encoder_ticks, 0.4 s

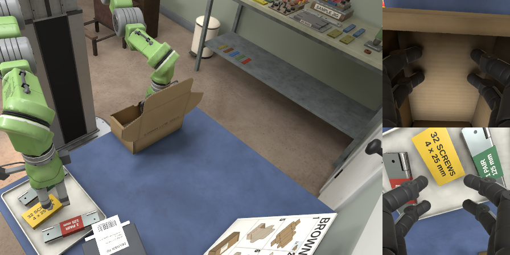R joints 16 27 37 43 52 -137 -126, 607 -344 63, 0 0 -100, -95 30 0, 43, tips 18 -30 147, 18 29 146, -18 30 147, -18 -30 146. L joints -18 3 58 43 48 -132 -114, 536 50 19, -1 0 -100, 100 0 -1, 59, tips 18 37 147, 18 -38 147, -18 -37 147, -18 38 147. Torso joints 713. Base. Camera 1026 -431 700, -41 58 -71, 71 69 16
2226,2353,2472,2543,2639,490,609,43,18,-30,147,18,29,146,-18,30,147,-18,-30,146,1844,2086,2708,2533,2597,549,753,59,18,37,147,18,-38,147,-18,-37,147,-18,38,147,713,0,0,2048

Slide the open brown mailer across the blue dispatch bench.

2227,2352,2472,2543,2639,490,609,43,18,-30,147,18,29,146,-18,30,147,-18,-30,146,1843,2086,2709,2534,2597,548,754,69,19,40,147,18,-45,146,-18,-38,147,-18,37,147,713,14,-6,2048
